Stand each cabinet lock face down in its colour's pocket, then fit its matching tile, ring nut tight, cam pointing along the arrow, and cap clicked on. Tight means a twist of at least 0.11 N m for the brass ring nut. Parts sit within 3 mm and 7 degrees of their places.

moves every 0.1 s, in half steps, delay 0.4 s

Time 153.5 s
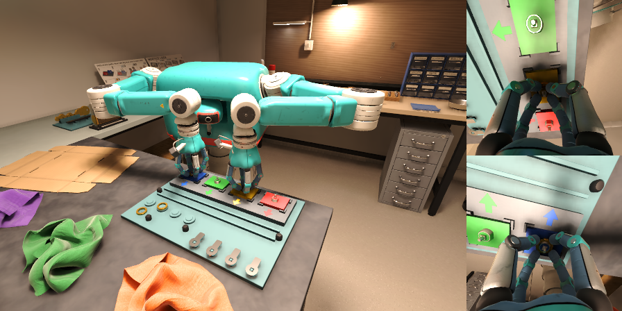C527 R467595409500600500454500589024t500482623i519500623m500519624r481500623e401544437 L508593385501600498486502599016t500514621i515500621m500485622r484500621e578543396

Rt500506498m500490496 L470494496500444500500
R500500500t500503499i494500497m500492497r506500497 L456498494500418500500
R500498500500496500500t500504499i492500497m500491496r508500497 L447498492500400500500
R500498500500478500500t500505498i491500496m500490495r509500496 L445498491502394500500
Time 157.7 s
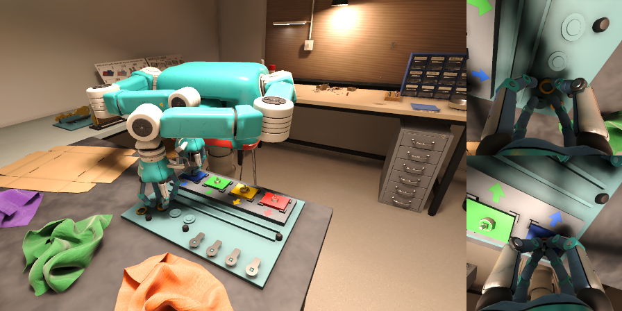C527 R467594409500600500438500578012t500488622i513500622m500513622r489500620e400544437 L453595374500600498556498418033t500523623i524500623m500477623r477500623e523546389

Rt500504498i493500497m500492497r508500497
Rt500506496i489500494m500488495r512500495
Rt500506496i488500494m500487495r513500495
Rt500507496i488500494m500490496r510500496
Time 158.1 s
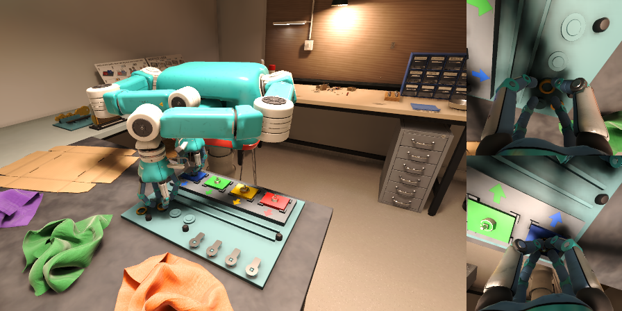C527 R467594409500600500438500578013t500491623i510500623m500517623r482500623e400544437 L453595374500600498556498418033t500523623i524500623m500477623r477500623e523546389

R501504504i486500493m500489495r511500495
R501502504502498500500t500508495i485500492m500488494r512500494
R501502504502492500500t500509495i484500491m500487493r513500493
R501502504500486500500t500510494i483500490m500486492r515500492
R501502504500488500500t500511493i482500488m500485491r516500491
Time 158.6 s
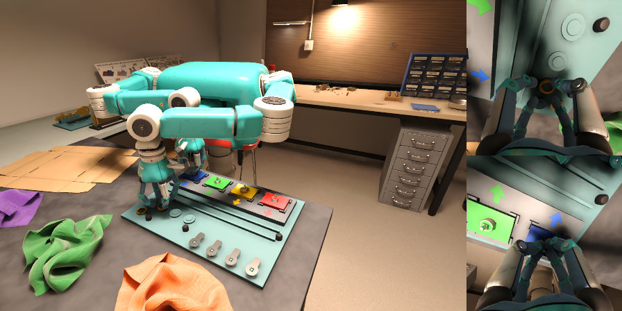C527 R467594409500600500438500578005t500493622i509500622m500512621r487500621e400544437 L453595374500600498556498418033t500523623i524500623m500477623r477500623e523546389

Rt500510494i483500489m500488493r515500492
Rt500511493i482500488m500488493r516500491
Ri481500488m500487492r517500490
Rt500512492i480500486m500486491r518500489
